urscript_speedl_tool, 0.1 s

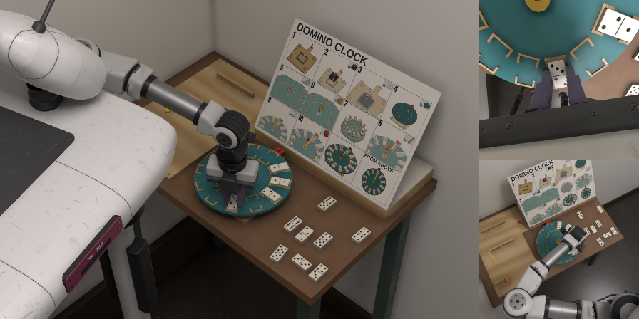R -36 1377 1254, 0 100 0, 97 0 -24, 21. Base. Camera 1422, -1 70 71, 100 2 0

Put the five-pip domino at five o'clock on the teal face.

speedl(in_tool([0.000, 0.000, 0.000, 0.00, 0.00, 0.00]), a=5)
rq_move(172)
set_base([0.000, 0.000, 0.00])
